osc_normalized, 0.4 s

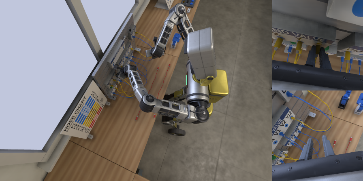R 369 -250 298, 25 -59 -77, -92 -40 0, 27. L 612 -74 204, 62 -17 -77, -26 -97 0, 12. Base. Camera 329 456 1155, 11 -39 -91, -99 -14 -6

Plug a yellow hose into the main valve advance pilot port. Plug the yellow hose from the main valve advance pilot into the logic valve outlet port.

[0.000, 0.000, 0.000, 0.000, 0.000, 0.000, 0.52, 0.002, 0.001, -0.002, 0.000, 0.000, 0.000, 0.52, -0.002, 0.001, 0.001]
